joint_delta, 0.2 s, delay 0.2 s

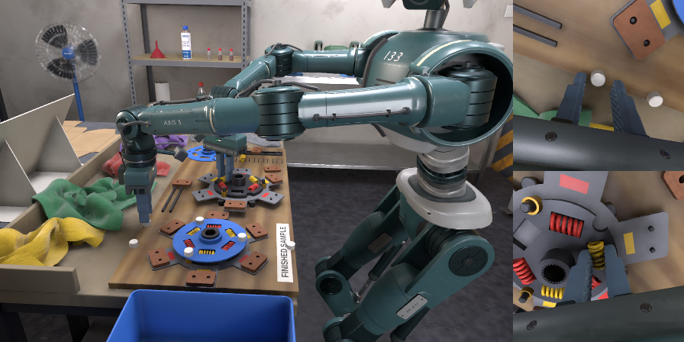R joints 90 14 -103 81 -88 77 7, 490 -22 54, 0 0 -100, 87 -50 0, 15. L joints 86 11 -102 33 98 -79 32, 641 177 46, 1 1 -100, -17 99 0, 29. Torso joints 379. Base. Camera 366 847 455, 4 -91 -40, -100 -5 2

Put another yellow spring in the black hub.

R498498501494504502496515 L500500500499500500500500 B500500500
